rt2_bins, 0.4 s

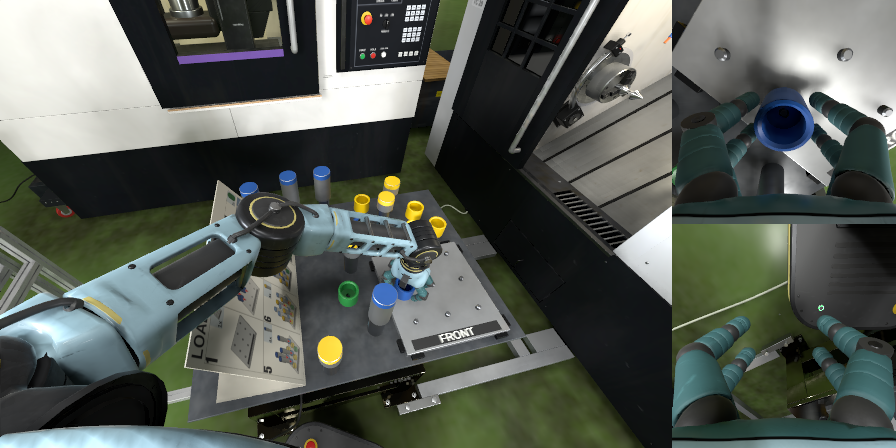R 87 -235 508, 0 0 -100, 0 100 0, 63, tips 19 -40 131, 19 40 131, -19 40 131, -19 -40 131. L 514 -49 864, 12 -4 -99, -27 -96 1, 46, tips 19 31 130, 19 -31 131, -19 -33 131, -19 33 131. Base. Head 17 49. Camera 128 22 1507, 63 20 -75, 30 -96 0

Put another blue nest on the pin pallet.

0 128 128 128 128 128 128 111 128 128 128 128 128 128 128 128 128 128 128 128 128 128 139 128 128 128 117 128 127 129 128 129 128 128 130 128 128 126 128 128 128 128 128 128
